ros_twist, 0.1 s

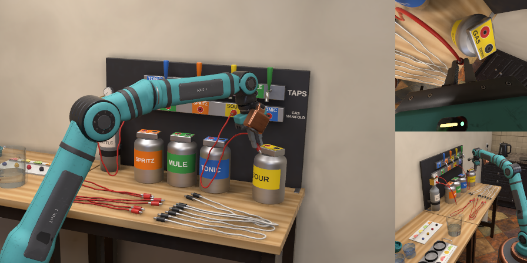R 575 -728 1010, 6 -28 -96, 46 -84 27, 14. Camera -1212 -557 1493, 97 2 -24, 3 -100 3

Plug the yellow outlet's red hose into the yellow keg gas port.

twist: {linear: {x: 0.055, y: -0.035, z: 0.079}, angular: {x: 0.35, y: -0.55, z: -0.27}}
gripper: {position: 0.000}
